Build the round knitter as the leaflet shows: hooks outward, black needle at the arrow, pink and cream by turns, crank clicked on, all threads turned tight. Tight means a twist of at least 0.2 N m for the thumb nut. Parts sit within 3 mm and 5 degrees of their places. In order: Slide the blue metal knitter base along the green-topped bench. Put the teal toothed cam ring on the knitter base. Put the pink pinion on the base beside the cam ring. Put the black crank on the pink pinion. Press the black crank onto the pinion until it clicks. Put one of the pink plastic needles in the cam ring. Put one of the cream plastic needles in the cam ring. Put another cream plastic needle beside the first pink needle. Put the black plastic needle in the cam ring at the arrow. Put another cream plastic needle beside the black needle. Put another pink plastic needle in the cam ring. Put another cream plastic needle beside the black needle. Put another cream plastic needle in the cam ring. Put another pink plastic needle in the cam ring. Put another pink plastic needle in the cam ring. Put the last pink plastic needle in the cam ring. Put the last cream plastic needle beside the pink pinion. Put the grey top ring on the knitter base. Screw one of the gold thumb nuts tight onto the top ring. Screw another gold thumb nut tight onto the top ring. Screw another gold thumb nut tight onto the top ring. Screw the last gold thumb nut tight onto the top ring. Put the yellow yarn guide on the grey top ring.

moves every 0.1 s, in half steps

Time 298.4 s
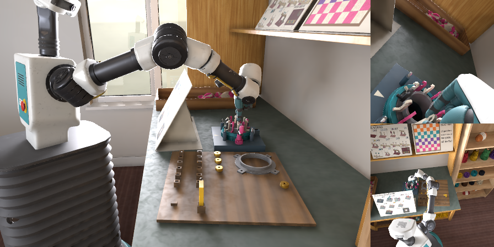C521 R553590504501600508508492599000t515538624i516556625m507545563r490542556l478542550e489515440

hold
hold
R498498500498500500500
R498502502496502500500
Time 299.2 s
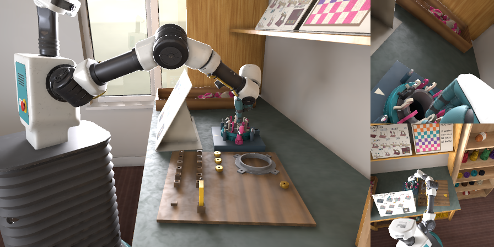C521 R553592505501600505509495599000t517538624i516556625m507545563r490543556l478542550e489515442

R496508498
R496508498
R496508498
R496510500
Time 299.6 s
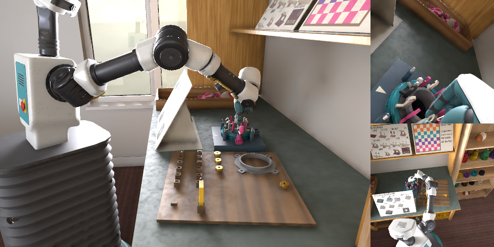C521 R553595505501600505509495599000t516538624i516556625m507545563r490543556l478542550e489516442

R496508500
R498508500
R498508500
R498508500
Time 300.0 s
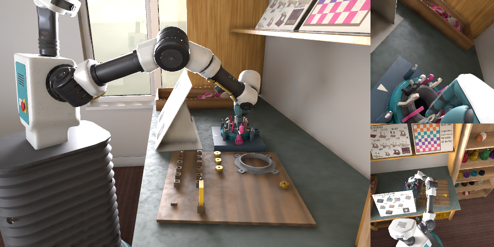C521 R553597505501600505509494599000t516538624i516556625m507545563r490543556l478542550e490517443

R496508500
R496508500
R496506498
hold
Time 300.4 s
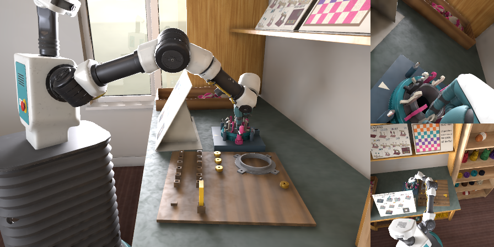C521 R553599505501600505509494599000t516538624i516556625m507545563r490543556l478542550e490518443

hold
R496496500
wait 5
Rt501507498i501492497
Rt500502500i500498500
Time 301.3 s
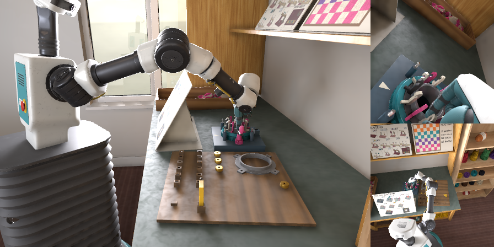C521 R553599505501600505509495599000t516538624i516556625m507545563r490543556l478542550e490518443

Rt500498500i500502500
Rt500497500i500504500
Rt500494499i499506499m500500501r500499501l500499501
Rt500494500i499506500m500498504r500498503l500498504
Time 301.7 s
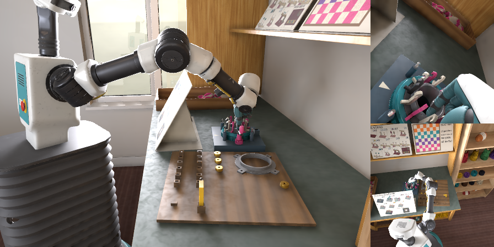C521 R553599505501600505509495599004t515533624i516561625m507545563r490542557l478542551e490518443

Rt500496500i499504500m500497506l501497504
Rm500499504r500499506l500499504
Rm500500503r500499505l501500502
Rm500500502r500500504l501500502
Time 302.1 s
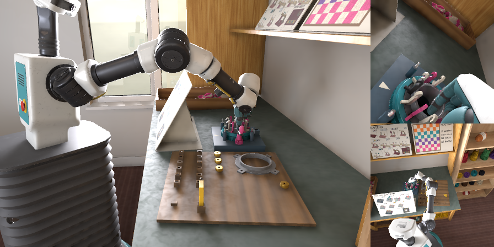C521 R553599505501600505509495599008t515531624i515564625m507543568r490541562l478540555e490518443

Rm500500502r500500502l501500502
Rm500500502r500500502
Rm500500502r500500502l500500502
Rm500500502
R498480500m499500502r500500501l500500502
R498460500m499500502
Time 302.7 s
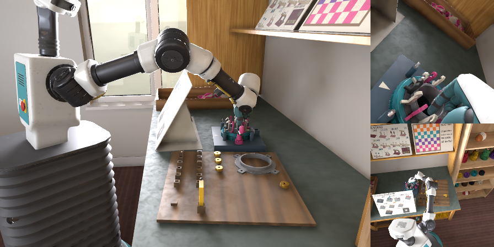C521 R553599505501600505509495599008t515530624i515564625m507543572r490541565l479540558e490518443

R498434500m500500502
R496424498m500501502
R496436498l500499500
hold
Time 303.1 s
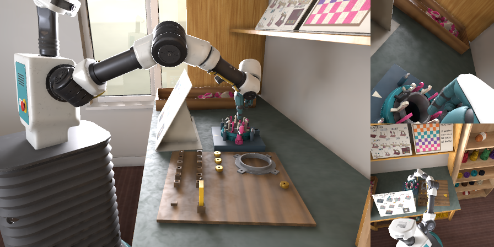C521 R553586505501600506509494599008t515530624i515564625m506543574r490541566l478539559e488513441

R496490500
hold
hold
R496496500t500499500i500501500
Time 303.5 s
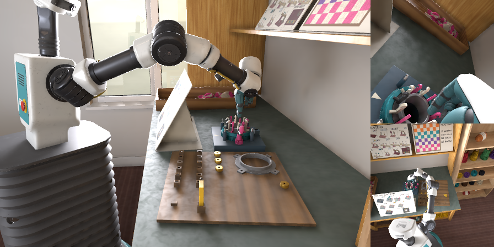C521 R553586505501600505509495599008t515530624i515564625m506544574r490541566l478539559e488513441

Rt499489502i499514501m500501506r500499503
Rt499467501i500538497m498517528r499504521l501498507
Rt499448492i502554488m497554540r496531545l498512535
Rt499448482i505549482m497576527r495575540l494551544
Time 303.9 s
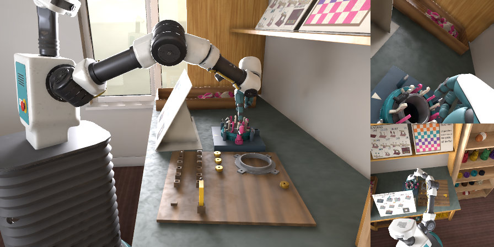C521 R553586505501600505509495599087t514490623i516609620m503575612r488554602l479541583e488513441

Rt500464481i506527486m500570504r496580519l490581520
Ri504513491m501539492r501559494l491573490
Rt501494494l496539478
Rr502510494l500513488
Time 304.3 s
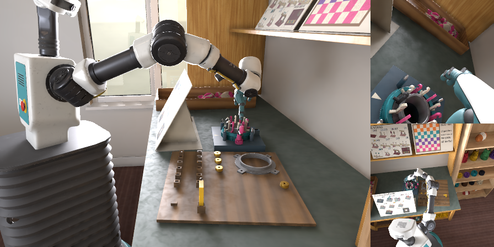C521 R553586505501600505509495599096t515464606i521629608m504630608r487628607l468622586e488513441

R497496492500502500500t501504505i500492507m500492507r501492507l503493507
R500492466498506500500t500512510i500488510m500489510r500489509l503492509
R505490433498510500500i500488510m500488510r500488509l502492509
R509488402498514500500t500510506i500494504m500495504r500495504l501496503
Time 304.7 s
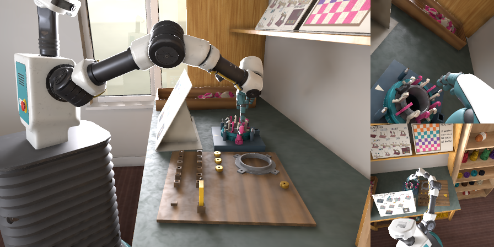C521 R554585497501600504513495599096t515474615i521618617m504618618r487618615l471615595e487514436

R511492382496516500500t500503503m500499500
R512494372494518503500t500498498i500497501m500499500
R512500372494520503500i500499501m500498502
R511512376494520503500t500500499m500498502
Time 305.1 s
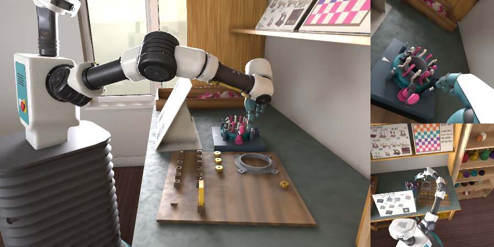C521 R557585475500600502524498597096t515475615i521615618m504617619r488617616l472613595e483520419

R509532394496516500500t500503502m500499500
R503570433496510500500t500504502i500498501m500498500
R499598472t500501501i501500500m500499500
R496602496t502501501
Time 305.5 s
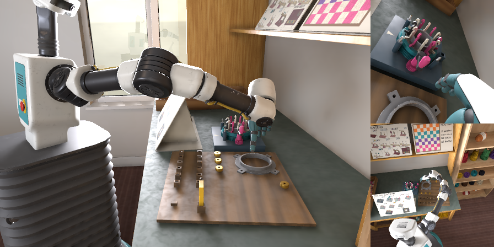C521 R559600460500600500532500595096t515478617i521615619m504615620r488617616l472613595e482529412

R496578500m500501500
R496540500t500501500
R496510498
hold
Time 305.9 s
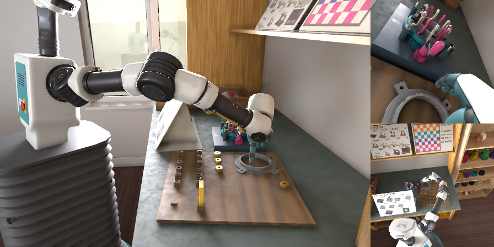C521 R559608460500600500532500595096t516479617i522615619m504616620r488617616l472613595e483531414

hold
R496510500
R496524500
R494534501
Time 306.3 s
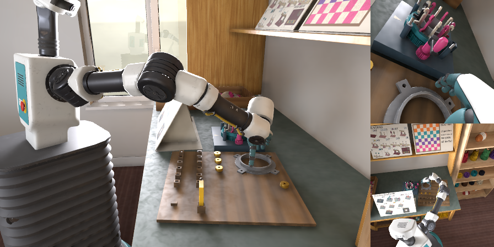C521 R559612460500600500531500595096t515479617i522615619m504616620r488617616l472613595e484532415

R494528501
R494514501
R496502500
hold
hold
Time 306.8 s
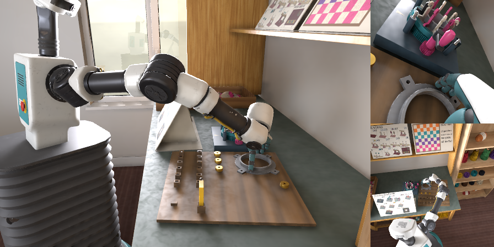C521 R559615460500600500531500595096t515479617i522615619m504616620r488617616l472613595e485533416

hold
Rt497501501i500495503m500490503r500487504
Rt498511505m500487503r499487504
Ri500495503m500487502r499487504
Rt501510504i500495503m500498503r499487502
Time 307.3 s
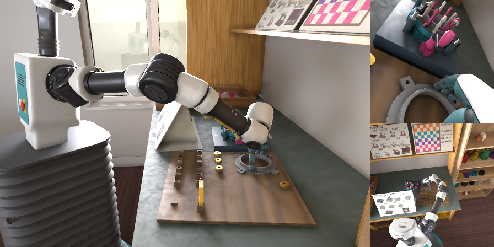C521 R559615460500600500531500595096t513484620i521611622m504607622r487605620l472613595e485533416

Rt499509503m500492503r500487502
Rt498510504i500499501m500488502r500487502
Rt498515504i500502499m500487500r500487502
Rt498521505m500489500
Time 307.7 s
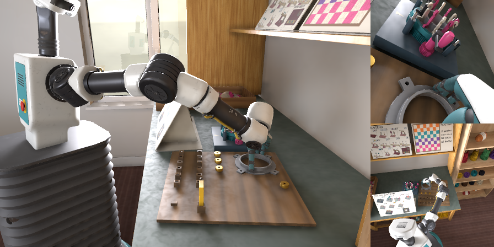C521 R559615461500600500531500595096t514483621i521608623m503605623r486600621l472613595e485533416

Rt499524505
Rr501489501
R496500498t498522505
Ri500504498
hold
R496484498
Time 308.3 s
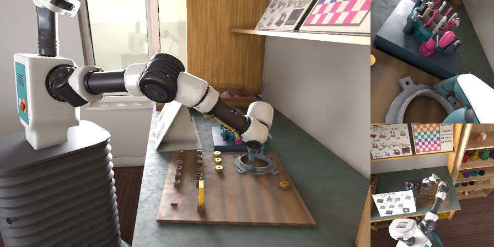C521 R559615460500600500531500595096t514484621i521608623m503605623r485601621l472613595e485533416

R496456498
R496420498
R494390501
R493376509
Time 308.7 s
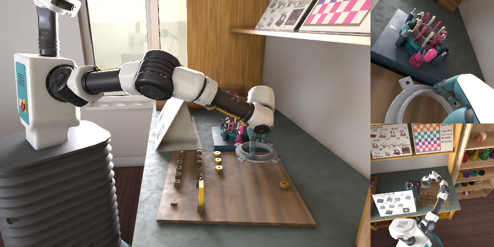C521 R559600460500600500532500595096t514484621i521608623m503605623r485601621l472613595e482530412

R492376521
R490404551
R485444588500498500500
R481480617
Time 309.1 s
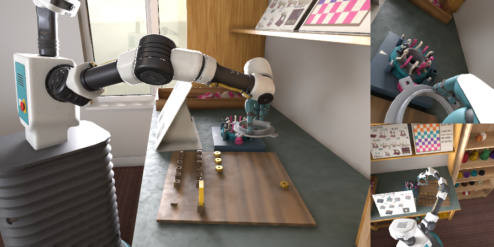C521 R557584472500600500531500595096t514484621i521608623m503605623r485601621l472613595e481521415

R480494627
R480496627
R479496625
R479498623502498500500
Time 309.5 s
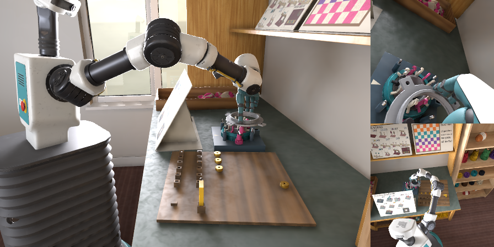C521 R554584497500600499531501595096t514484621i521608623m503605623r485601621l472613595e485512430

R479498621
R483510604
R488524574
R492530539
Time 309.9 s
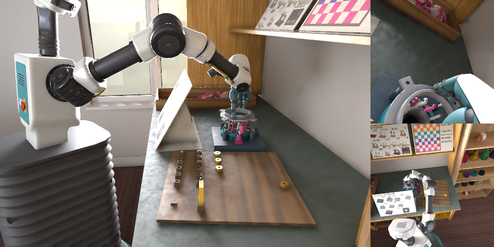C521 R551588515499600500530501596096t514484622i521608623m503605623r485601621l472613595e487509447

R496516515
hold
hold
R496496500
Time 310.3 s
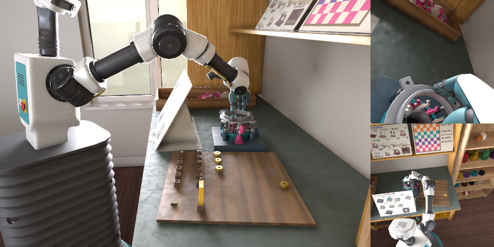C521 R551589516500600500530500595096t514484621i521608623m503605623r485601621l472613595e487509449

R498500502500498500500
R500504502500494500500
R500506502
R498508500
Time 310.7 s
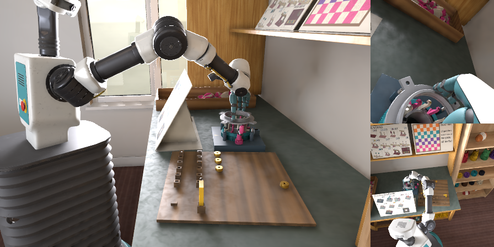C521 R552591516500600500527500596096t514484621i521608623m503605623r485601621l472613595e488510450

R496508500
R496508500500500498500
R498506500
R496506500
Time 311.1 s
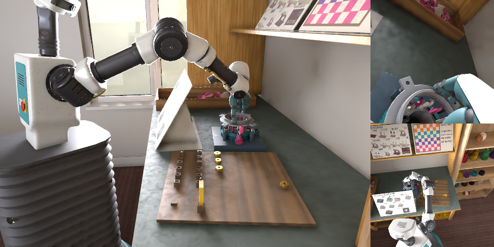C521 R552593516500600500527500596096t514484622i521608623m503605623r485601621l472613595e488511450

R496506500
R496508500
R498508500
R498508500
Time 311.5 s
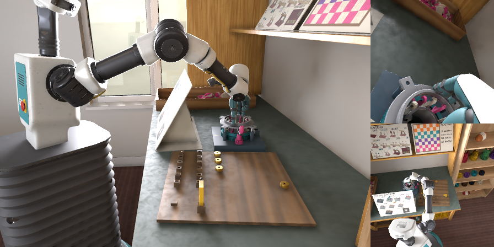C521 R552595516500600500527500596096t514484622i521608623m503605623r485601621l472613595e489512451

R496508498
R496508498
R496506500
R498506500
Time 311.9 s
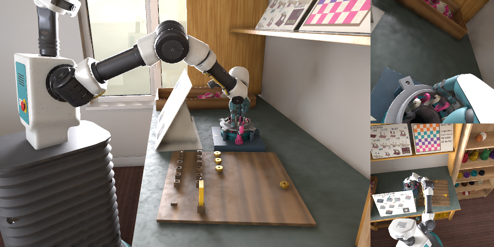C521 R552598516500600500527500596096t515484622i521608623m503605623r485601621l472613595e489513451

R498506500
R496508500
R496508500
R496506500
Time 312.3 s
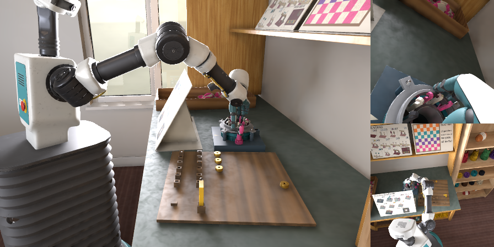C521 R552600516500600500527500596096t515484621i521608623m503605623r485601621l472613595e489514452

hold
hold
R498502498500500500500t498516504i500502499m500492500r501491501
Rt499505502i500501500m500497501r500497500
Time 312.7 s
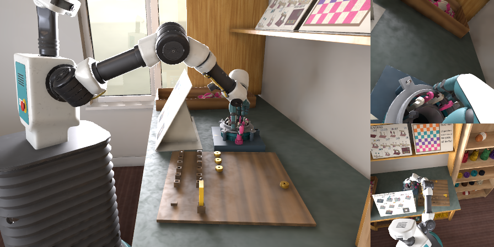C521 R552600516500600500527500596096t515484621i521608623m503605623r485601621l472613595e490514452

Rt500499499m500501499r500501500l500501499
Rt500497498i500504498m500504498r500503500l500503497
R496500498t500496497i500506497m500506497r500504500l500504496
Rt499494496i500508495m500511495r501516494l500503498
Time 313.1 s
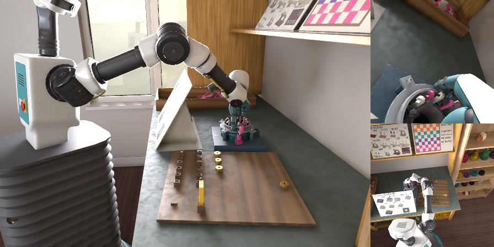C521 R552601516500600500527500596096t515479619i521613621m503610620r485605621l471616592e490514452

Rt500495496i500505496m501513495r502514494l501498502
Rt500499499m501506499r502510496
Rm501500502r501502499
Rt501502501l500499501
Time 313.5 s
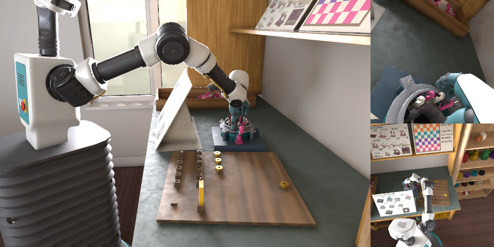C521 R551601516500600500527500596096t515477617i521616618m504618619r487617616l472614595e490514452

hold
hold
R498472500
R498448500
R498422500
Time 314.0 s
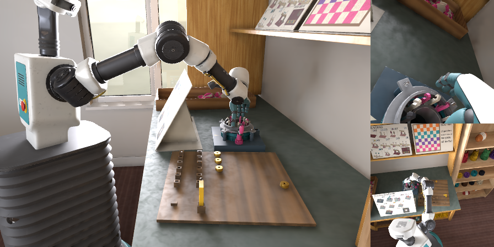C521 R552596516500600500527500596096t516478617i521616618m504617619r487617616l472613595e489512451

R494418499
R496440500
hold
hold
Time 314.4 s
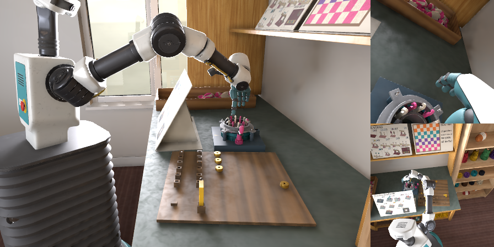C521 R552585516500600500527500596096t516478617i521616618m504617619r487617616l472613595e487508449

hold
hold
Ri499499501m500498500
Rt500502502i498497503m500483502r500491503l500499501
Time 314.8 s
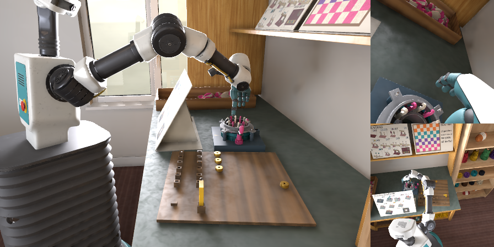C521 R552586516500600500527500596096t516478617i521616618m504617619r487617616l472613595e487508449

Rt501505504i496493505m500448491r500464502l501479510
Rt499508505i495491505m501434467r502429476l504445506
Rt499509504i496492504m502451458r503436456l507430479
Rt499506502m502478468r503464454l505451457
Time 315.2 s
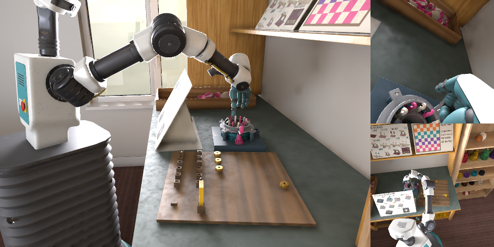C521 R552586516500600500527500596078t515485622i516607623m505549591r489548596l475559601e487508449

Rm501495486l503480463
Rm500498493l501498483
Rm500499496r500500494l501500494
R493494493500496500500t500513501i499485502l501500495
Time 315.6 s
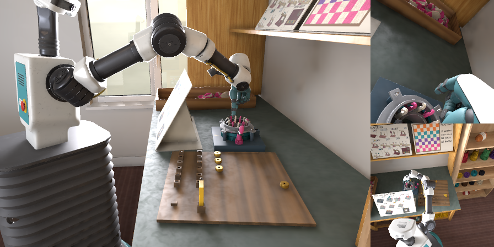C521 R552586516500600500527500596071t515488623i515605623m506544576r490540570l479539564e487508449

R481490476500484500500t500517502i499481502l500500497
R467488453500472500500t500515501i500484501
R452490429500460500500t500512500i500488500
R442494412500452500500t500511500i500488500
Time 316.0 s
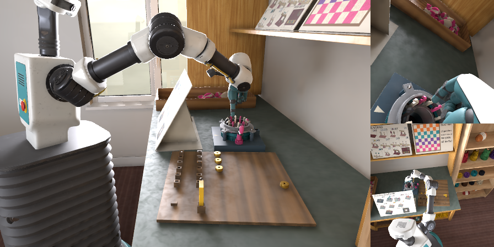C521 R547585509500600500511500599043t515506625i515585625m506543575r490540566l479539560e486509441

R439496404500446500500t500513500i500488500
R441496400498444500500t500511500i500495500
R441496398498446502500t500508500i500495500
R445504399498450502500t501502499i501493499m500500499l500500499
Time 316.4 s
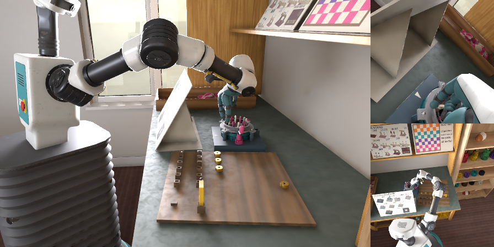C521 R536585490501600500476500597025t515519625i515575625m506543574r490540566l479539560e483514424

R455532416498458502500t500499500i500499500m500501500
R467562435498468500500t501505499i501494499m500500499
R482588466t499500500i500501500m500500501
R491594487498494502500t500506499i500494499m500500499
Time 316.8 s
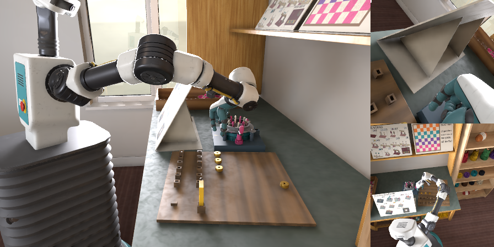C521 R529595477501600501456500590019t515522624i516570625m506543574r490540566l478539559e482522415

R496586498t499499501i499502501m500500501l501500500
R496564500
R496536500500500498500m500500501
Ri500501500
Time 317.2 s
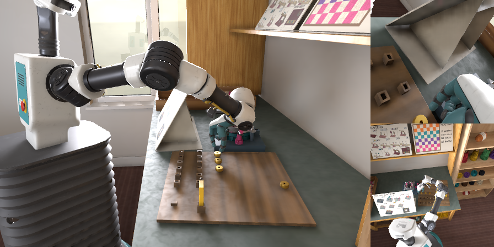C521 R529609476499600500455500589021t515521625i515572626m506543574r490540566l479539559e485526419

hold
hold
R498506498
R500518498
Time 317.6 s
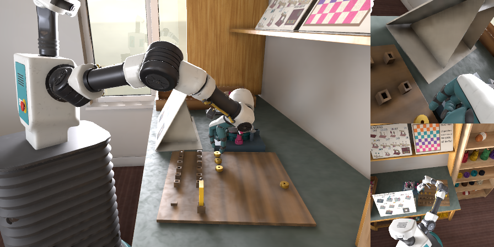C521 R529610476500600500455500589021t515521625i515572626m506543574r490540566l479539559e485526419

R500526498
R498522500
R496512500
hold
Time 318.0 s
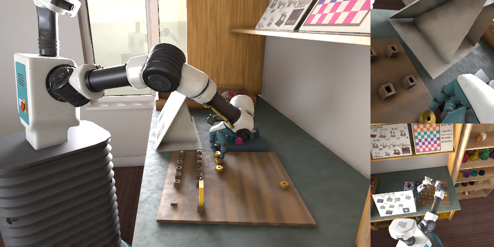C521 R530615476500600500455500589021t515521625i515572626m506543574r490540566l479539559e486527420

hold
hold
Rt500508500i500494500
hold
Ri500494500
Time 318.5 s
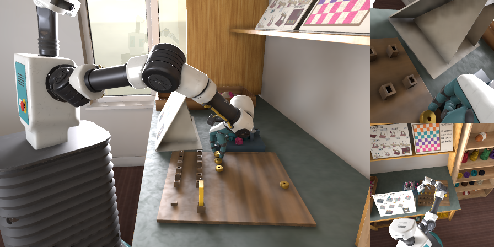C521 R529615476500600500455500589017t515525625i515570626m506543574r490540566l479539559e486527420

Rt500505500i500494500
Rt501504499i501495499m500500499
Rt501508497i501492497m500500497r500500497l500500498
hold
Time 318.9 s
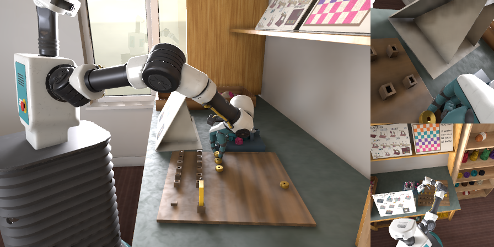C521 R529615476500600500455500589010t515529624i516565625m506543573r490540564l479539558e486527420

Rt501511497i501491498m500500497r500500497l501500497
Rm500500497r500500497
Ri501490498m500500497l501501498
Rt500509498m500500497r500500497l500500498
